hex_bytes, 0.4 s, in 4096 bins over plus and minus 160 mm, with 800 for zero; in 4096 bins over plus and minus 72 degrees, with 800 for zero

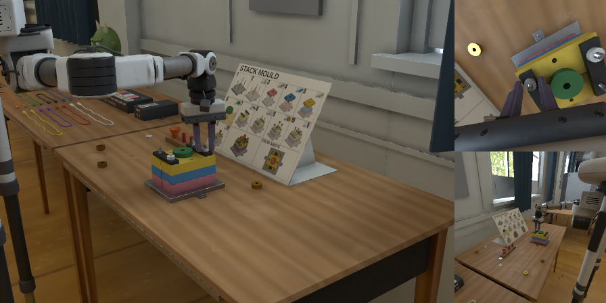R -70 450 1319, 1 100 -1, -94 1 -34, 27. Base. Camera 564, -1 33 94, 100 2 0

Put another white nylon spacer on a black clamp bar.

7F48036E8800800800C22800800800
